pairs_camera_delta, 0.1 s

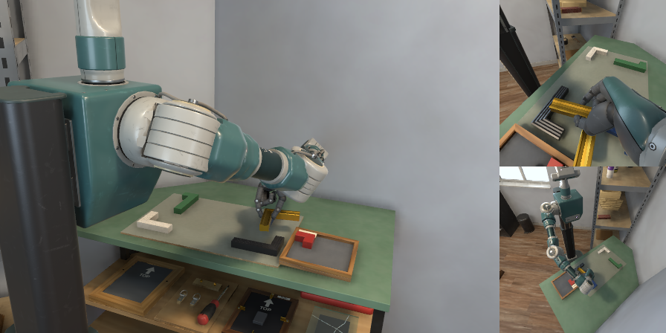R 52 134 1149, -14 96 -24, -98 -10 17, 10, tips 15 31 124, 15 65 125, 7 45 63, -10 43 56, -22 41 51. Base. Camera 1428, 3 -94 -33

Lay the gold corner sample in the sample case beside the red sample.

position x=+19 y=+10 z=-30 rotation rx=+0.9 ry=-17.2 rz=-6.3 grip=-10 thumb thumb_x=+1 thumb_y=+15 thumb_z=-4 index index_x=+2 index_y=-14 index_z=-4 middle middle_x=+0 middle_y=+0 middle_z=+0 ring ring_x=+0 ring_y=+0 ring_z=+0 little little_x=+0 little_y=+0 little_z=+0 | base forward=+0 left=+0 turn_left=+0.0
